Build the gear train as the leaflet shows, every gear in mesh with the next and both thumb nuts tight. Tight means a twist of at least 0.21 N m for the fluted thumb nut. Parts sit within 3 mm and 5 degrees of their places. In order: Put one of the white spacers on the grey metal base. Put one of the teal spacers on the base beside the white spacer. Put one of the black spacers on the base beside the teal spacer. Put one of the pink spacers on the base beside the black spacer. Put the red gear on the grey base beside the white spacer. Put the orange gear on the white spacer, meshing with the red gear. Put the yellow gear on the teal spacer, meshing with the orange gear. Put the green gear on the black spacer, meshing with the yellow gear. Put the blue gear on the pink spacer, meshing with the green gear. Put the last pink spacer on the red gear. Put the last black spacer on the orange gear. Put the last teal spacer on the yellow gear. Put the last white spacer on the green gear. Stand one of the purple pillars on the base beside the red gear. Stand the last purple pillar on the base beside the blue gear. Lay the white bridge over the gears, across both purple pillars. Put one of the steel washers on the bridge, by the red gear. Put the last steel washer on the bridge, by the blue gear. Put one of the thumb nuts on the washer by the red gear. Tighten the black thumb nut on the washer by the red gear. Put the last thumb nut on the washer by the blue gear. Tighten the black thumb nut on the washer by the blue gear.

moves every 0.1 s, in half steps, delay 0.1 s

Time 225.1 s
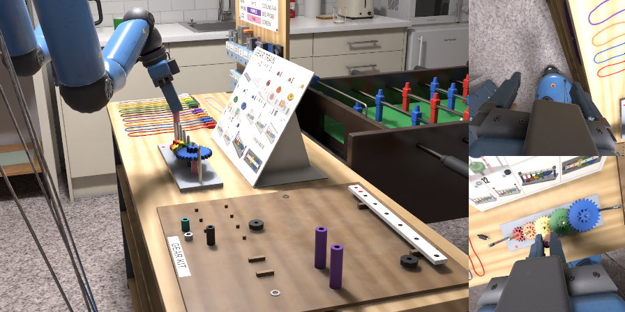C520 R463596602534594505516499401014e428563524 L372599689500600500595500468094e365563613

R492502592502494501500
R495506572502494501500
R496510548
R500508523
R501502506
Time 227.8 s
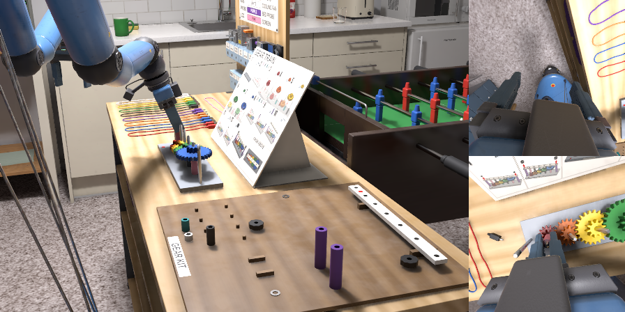C520 R461617625533594507521500402014e429554542 L372599689501600500595499468094e365563613

hold
hold
R498484499
R498460499
R500444497
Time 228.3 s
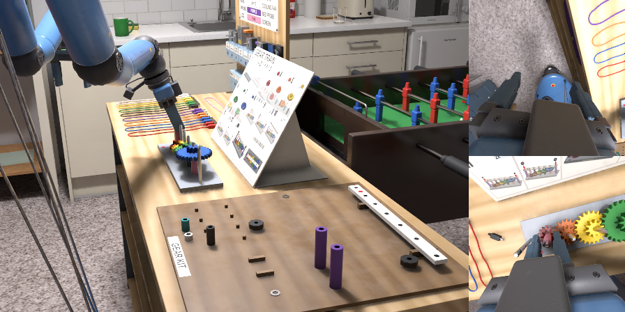C520 R461615625533594507521500402025e429554542 L373599689501600500595500468094e365563613

R502440494500502500500
R507448485500506500500
R514464473500510500500
R524480450498516499500
R533492425498524499500
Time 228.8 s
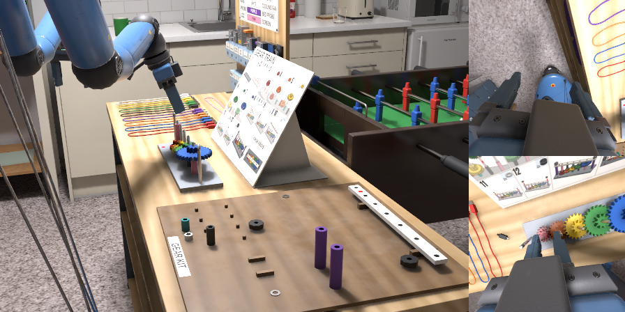C520 R464601618534594505513500401025e430557537 L372599689501600500595499468094e365563613

R538496408500530500500
R539498401500532500500
R538498395500534500500
R536498394498534499500
R534498395498534499500
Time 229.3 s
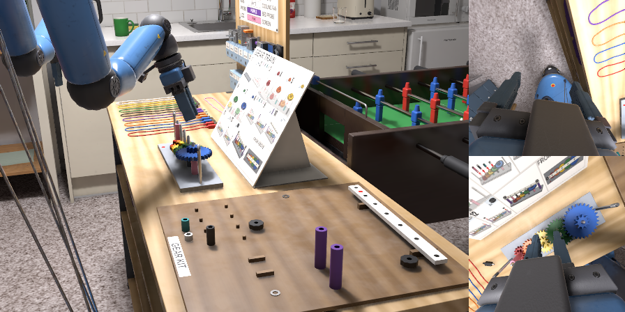C520 R473601594534594496486501401025e431562524 L373599689501600500595499468094e365563613

R532498393498534499500
R529498394499534502500
R528498392499534502500
R525500393498534499500
R522502390498534499500
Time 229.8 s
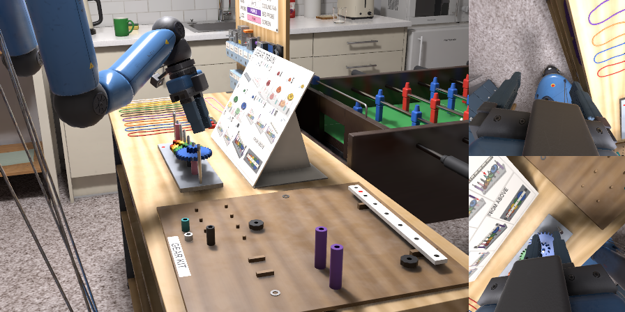C520 R481600565530594486456500410025e428566507 L373599689501600500595499468094e365563613

R519508391498534499500
R516516394498532499500
R515522393498532499500
R514524394498534499500
R511524395498534499500
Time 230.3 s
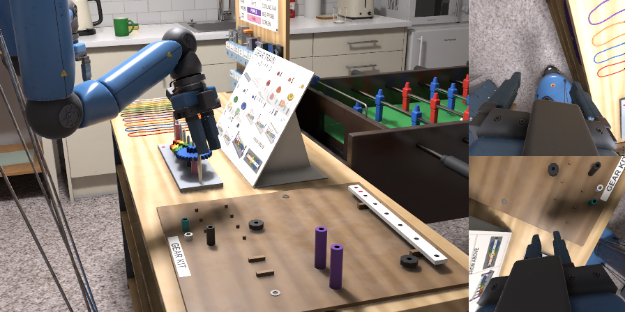C520 R486605532523594476427500431025e418567491 L372599689501600500595499468094e365563613

R509524393498532499500
R506526394500532500500
R504526394500532500500
R502524393498532499500
R501524394498532499500
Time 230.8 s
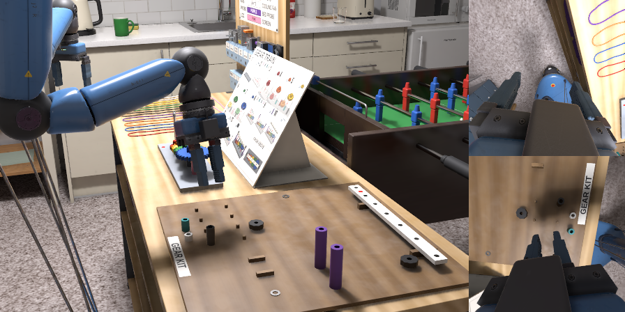C520 R488611506515594471411500454025e408566488 L372599689501600500595499468094e365563613

R499522410498528499500
R499516433497520500500
R499510459497512500500
R501504483
hold
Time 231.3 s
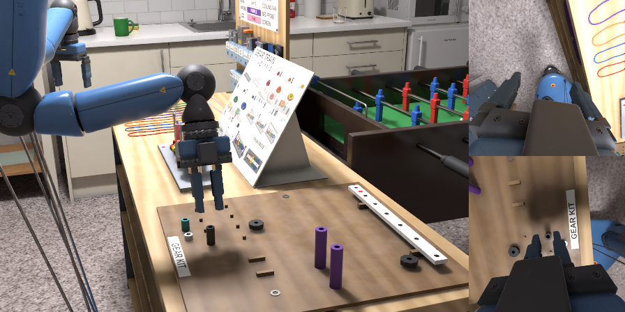C520 R487615487509594467404500472025e403565492 L373599689501600500595499468094e365563613

hold
R500518500
R500536500
R502544501
R502542501
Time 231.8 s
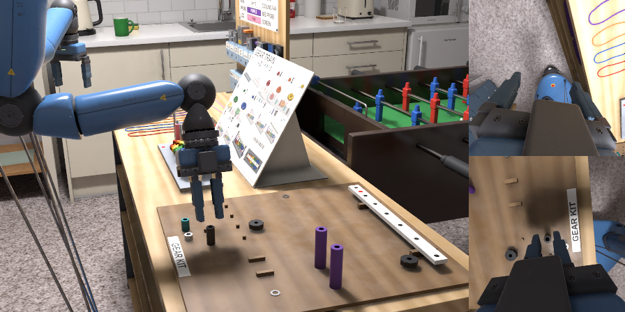C520 R487620487509594467404500472025e403565492 L372599689501600500595499468094e365563613

R500534500
R500524500
R500514500
R500506500
hold
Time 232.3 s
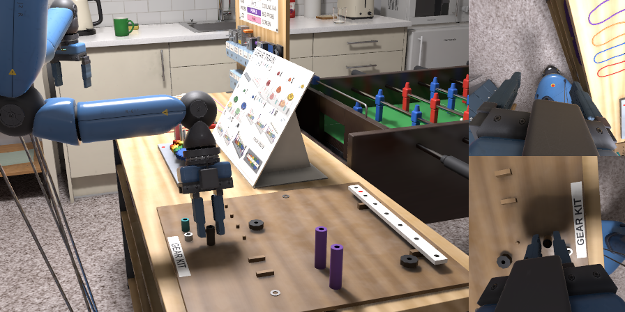C520 R488627487509594467404500472025e404565492 L372599689501600500595500468094e365563613

hold
R500500500500500500475
hold
hold
hold
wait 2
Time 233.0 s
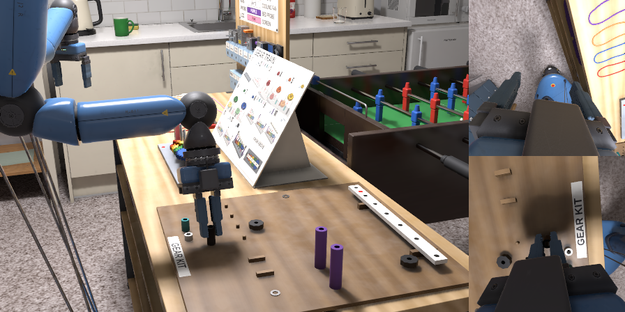C520 R488627487509594467404500472015e404565492 L372599689501600500595500468094e365563613

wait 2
R499476502
R498454503
R494452511500496500500
R490460520500492500500
R483470538500486500500
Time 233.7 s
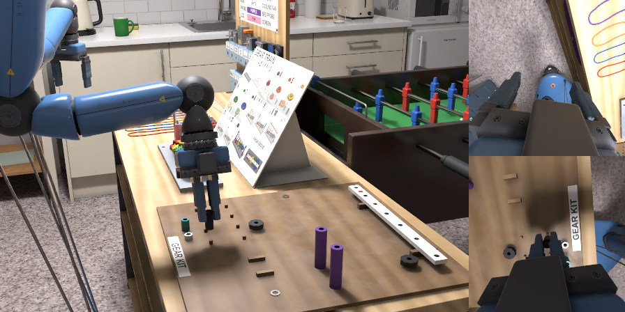C520 R486618490511594467405500469015e402565491 L373599689501600500595500468094e365563613

R476478557500480500500
R467480575500472500500
R463480587502468501500
R461482593502466501500
R461482596502466501500
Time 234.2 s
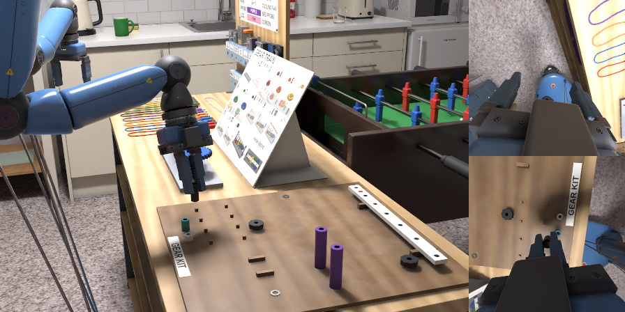C520 R477612510519594471416500445015e402564480 L372599689501600500595500468094e365563613

R464482599502466501500
R467482598502466501500
R468482600502466501500
R469480602502466501500
R473480603500466503500
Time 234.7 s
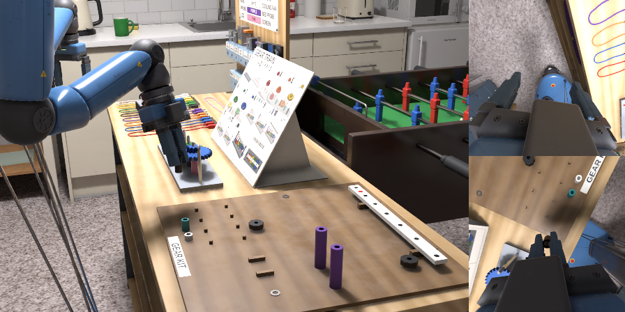C520 R468607537528594479438500421015e415566481 L373599689500600500595500468094e365563613

R475482604500466503500
R478486607502464501500
R481488607502464501500
R485490607502466501500
R488492607502466501500
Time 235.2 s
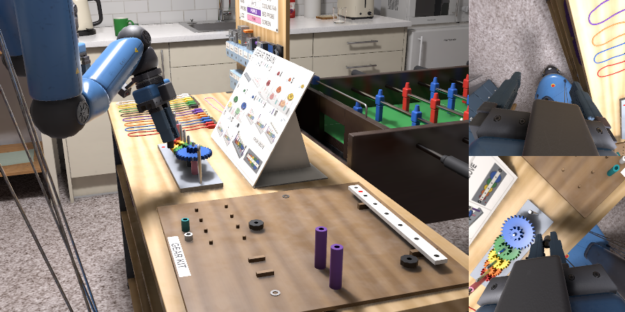C520 R462603563532594487464500407015e422567494 L373599689500600500595500468094e365563613

R492492608500464500500
R497492609500464500500
R500492608502466501500
R504492606502466501500
R509494606502464501500
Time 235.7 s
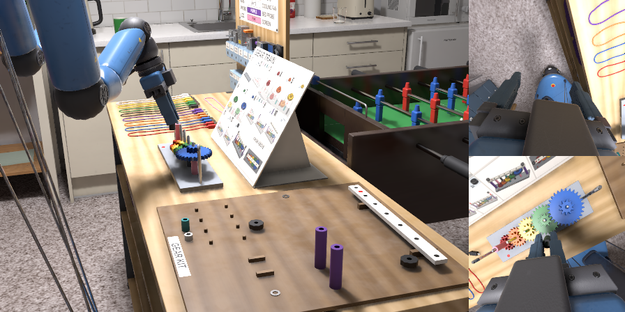C520 R461601593534594498496499400015e426565515 L372599689500600500595500468094e365563613

R511496600503466500500
R512500580503474500500
R510502553500482500500
R506500525
R502500507
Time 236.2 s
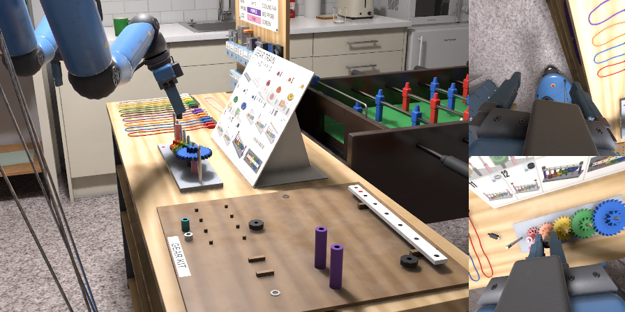C520 R464601614533594506520499402015e429559532 L373599689501600500595500468094e365563613

hold
hold
hold
hold
R500514500
R500526500
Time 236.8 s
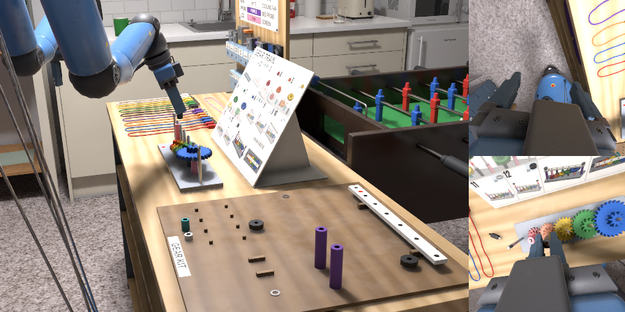C520 R464601615534594507520500402015e430559533 L372599689501600500595499468094e365563613

R500530500
R500530500
R500540500502498501500
R500550500
R500544500
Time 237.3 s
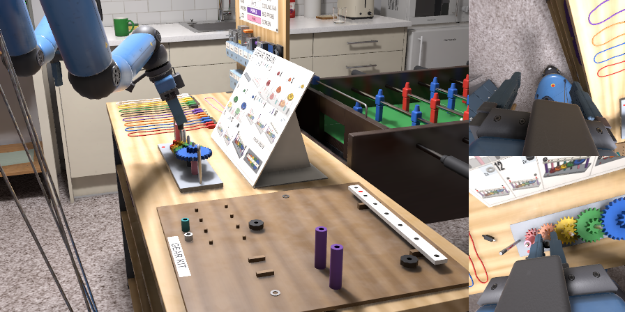C520 R464611615533594507521500402015e429559532 L372599689501600500595500468094e365563613

R498530499
R498516499
hold
hold
R501502498500500500515
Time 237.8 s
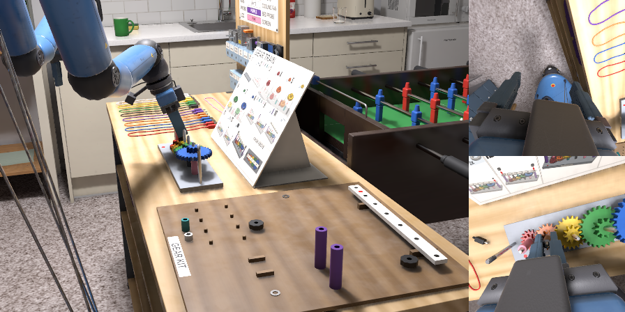C520 R464617615533594507521500402015e429559532 L372599689501600500595500468094e365563613

R501502498500500500510
hold
hold
hold
hold
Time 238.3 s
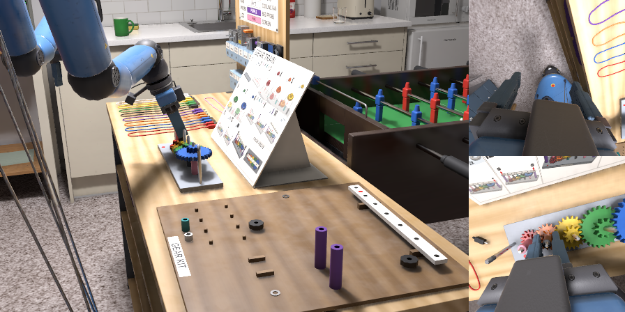C520 R464617614533594507521500402025e429560532 L372599689501600500595499468094e365563613

R500484500
R500460500
R499446494500502500500
R498446486500504500500
R499460472500506500500
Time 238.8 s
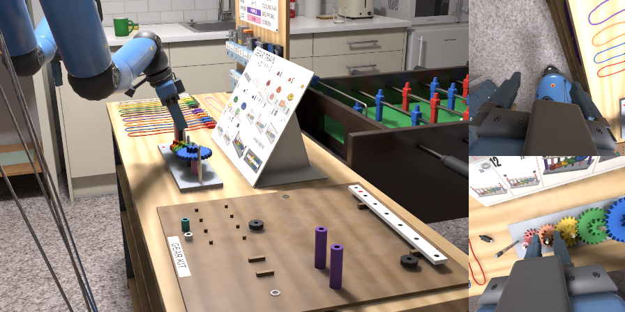C520 R464609614533594507520500402025e429560531 L372599689501600500595499468094e365563613

R500476454498510499500
R501488430498518499500
R501496404500524500500
R502500390500526500500
R504500384500528500500
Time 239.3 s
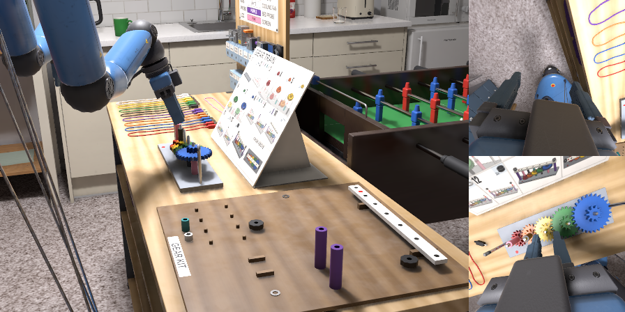C520 R464604598534594503508500400025e428564520 L373599689501600500595499468094e365563613

R504500384498528499500
R505502385497528500500
R510504386499528502500
R510504386500528500500
R510510386498528499500
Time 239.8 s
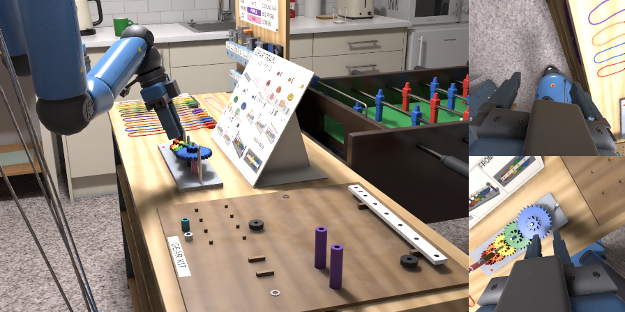C520 R465604567533594494482500402025e423567496 L372599689501600500595499468094e365563613

R511518387498526499500
R515524390498526499500
R515526390498526499500
R516526391498526499500
R518526392500526500500
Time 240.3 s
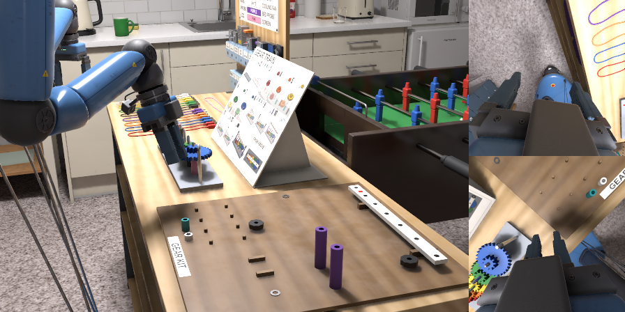C520 R469610533530594485455500411025e407563473 L373599689501600500595499468094e365563613

R519528393500526500500
R519528393498526499500
R518524408498524499500
R515518431498518499500
R510512457498510499500
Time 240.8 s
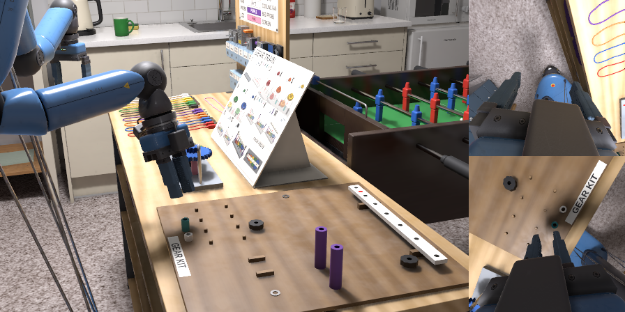C520 R474617506526594479435500424025e390559477 L372599689501600500595499468094e365563613

hold
R502500497
hold
hold
R500518500
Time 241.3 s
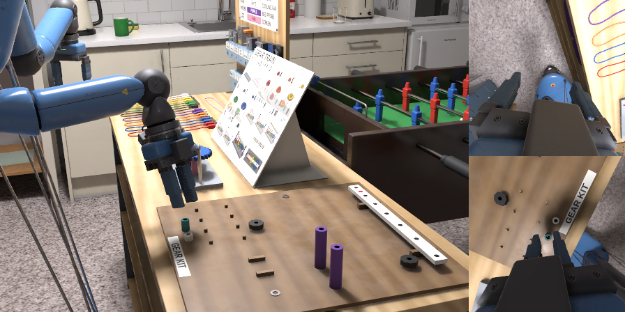C520 R475618502525594477433500425025e389559478 L373599689501600500595500468094e365563613

R500536500
R500544500
R502542501
R502534501
R500524500
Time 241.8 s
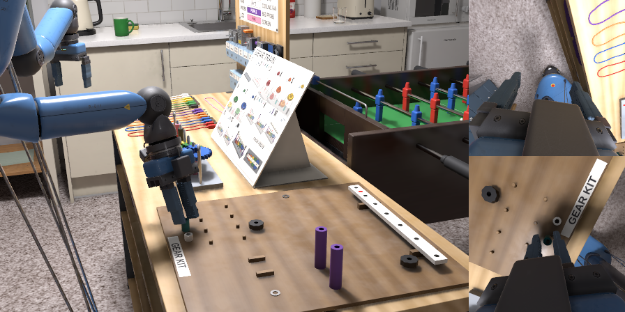C520 R475628502525594477433500425025e390560478 L373599689501600500595500468094e365563613

R498514499
hold
R500502500
R500500500500500500475
hold
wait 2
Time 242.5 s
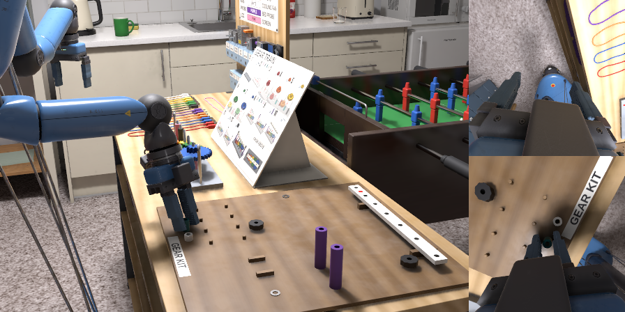C520 R475630502525594477433500425025e391560479 L373599689501600500595500468094e365563613

hold
hold
hold
hold
R500478503
R499456507500498500500
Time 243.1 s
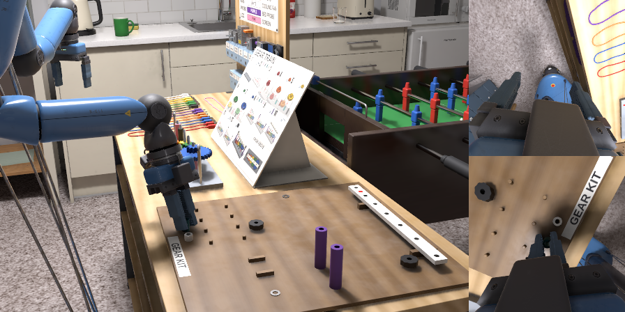C520 R475630502525594477433500425015e391560479 L372599689501600500595500468094e365563613

R495454516500496500500
R492462529500494500500
R491466554500488500500
R488466577500482500500
R485466592500478500500
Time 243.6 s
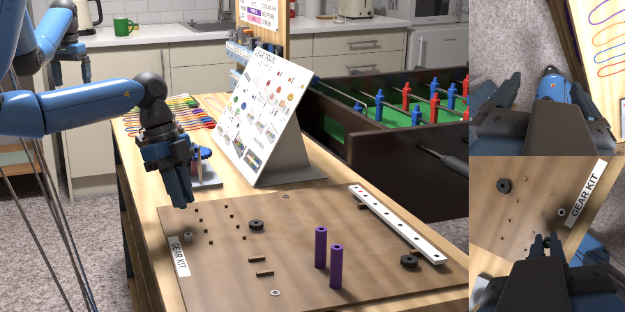C520 R473619509527594479438500422015e394560474 L372599689501600500595499468094e365563613

R483468601500476503500
R483468603500476503500
R486466603502478501500
R488466604502476501500
R490468604502476501500
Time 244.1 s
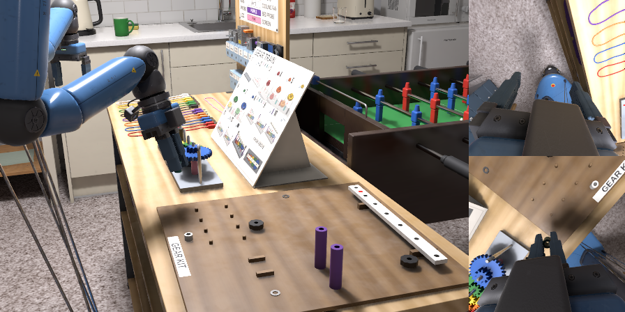C520 R469610536531594485456500410015e411564476 L373599689500600500595500468094e365563613

R492474605500476500500
R494480609500476500500
R495488610502476501500
R497494609502476501500
R497498609502474501500
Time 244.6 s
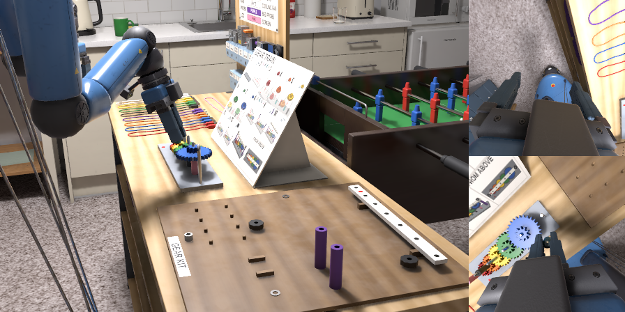C520 R467604569534594493480500402015e424567501 L373599689500600500595500468094e365563613

R500498608502474501500
R501498607500476500500
R503500601500476500500
R503500581502480501500
R504500556502488501500
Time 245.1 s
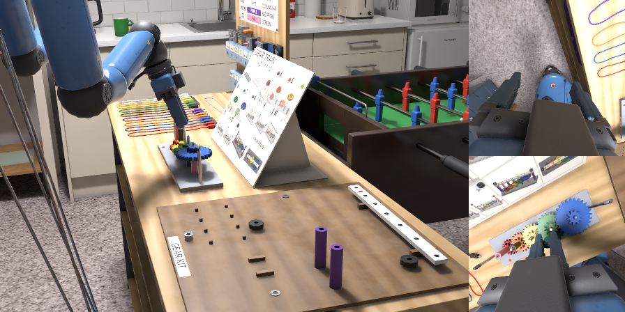C520 R467603595534594499501499400015e428564519 L372599689500600500595500468094e365563613

R501502528503494500500
R499500507
hold
hold
hold
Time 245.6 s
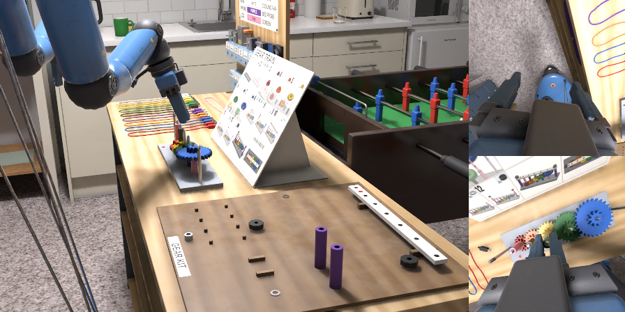C520 R467604603534594503507501400015e429562524 L372599689501600500595500468094e365563613

hold
R500514500
R500526500
R501528498
R501524498
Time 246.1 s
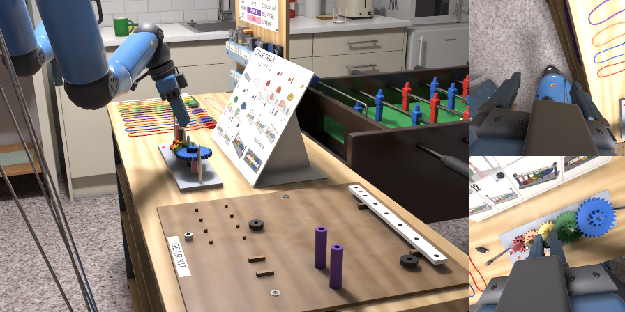C520 R467607603534594503507500400015e429563524 L372599689501600500595499468094e365563613

R500530500
R500538500
R500534500
R500524500
R500512500
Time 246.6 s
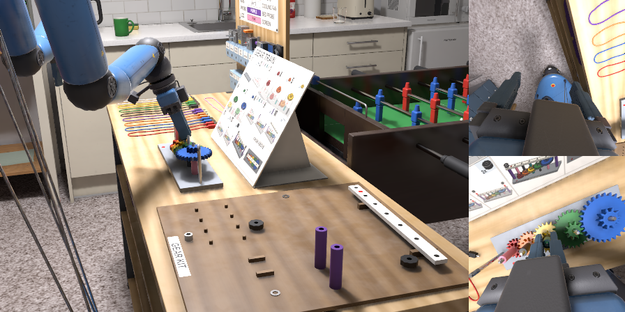C520 R467616603534594503507500400015e429563523 L372599689501600500595499468094e365563613

hold
hold
R500502500499500502514
R500502500499500502510
hold
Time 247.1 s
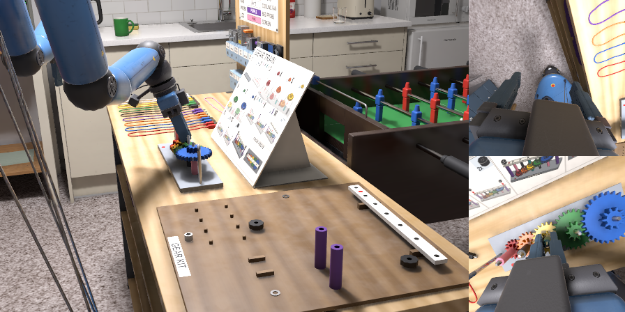C520 R467617603534594502507500400015e429563523 L372599689501600500595499468094e365563613

hold
hold
hold
R501484498
R500460497
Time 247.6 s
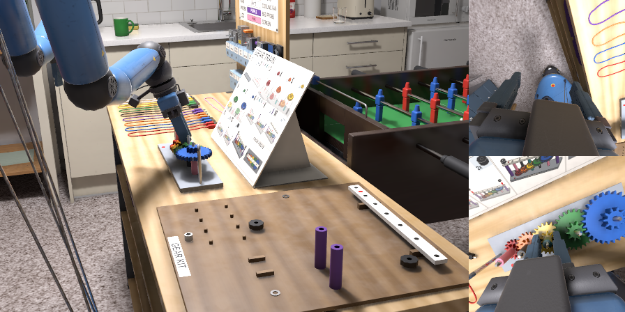C520 R467616603534594502507500400025e429563523 L373599689501600500595500468094e365563613

R499448494
R499448489500504500500
R501458473498510499500
R500474454498514499500
R498486430500522500500
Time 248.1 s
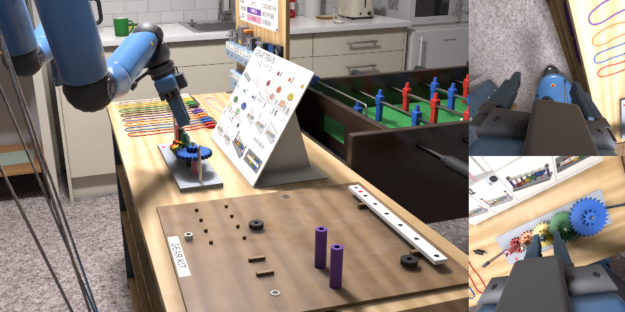C520 R467604598534594501502500400025e429563522 L372599689501600500595499468094e365563613

R501492404500530500500
R502496390500534500500
R501496387500536500500
R503498386498536499500
R504500387498536499500
